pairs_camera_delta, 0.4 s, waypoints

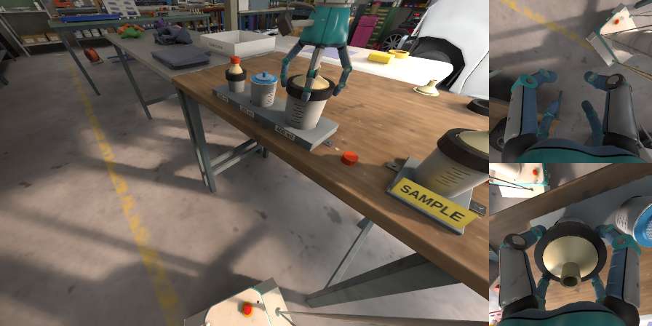R 143 -170 358, -1 69 72, 39 -66 64, 94, tips 0 -53 123, 53 0 123, 0 54 123, -54 0 123. L -453 -7 49, 0 69 72, 93 -26 25, 58, tips 0 35 123, 35 0 123, 0 -36 123, -36 0 123. Base. Head -21 46. Camera 248, 0 -69 -72

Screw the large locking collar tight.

R: position x=+0 y=+8 z=+9 rotation rx=+0.0 ry=+1.4 rz=+1.5 grip=-18 thumb thumb_x=+0 thumb_y=+38 thumb_z=-9 index index_x=-56 index_y=+0 index_z=-20 middle middle_x=+0 middle_y=-56 middle_z=-20 ring ring_x=+56 ring_y=+0 ring_z=-19 | L: position x=+0 y=+0 z=+0 rotation rx=+0.0 ry=-0.1 rz=+0.1 grip=-1 thumb thumb_x=+0 thumb_y=+0 thumb_z=+0 index index_x=+0 index_y=+0 index_z=+0 middle middle_x=+0 middle_y=+0 middle_z=+0 ring ring_x=+0 ring_y=+0 ring_z=+0 | base forward=+0 left=+0 turn_left=+0.0
